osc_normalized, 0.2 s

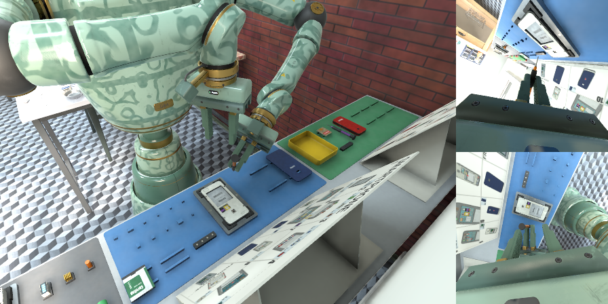R 439 2 230, 1 -1 -100, -85 -53 0, 42. L 433 46 116, 28 -85 -44, 86 43 -27, 9. Base. Camera 793 -236 542, -62 45 -64, 59 80 -1

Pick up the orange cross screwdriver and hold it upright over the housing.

[0.001, 0.016, -0.002, 0.000, 0.000, 0.000, 0.24, 0.013, -0.017, 0.032, -0.199, -0.213, -0.198, 1.00, 0.000, 0.000, 0.000]
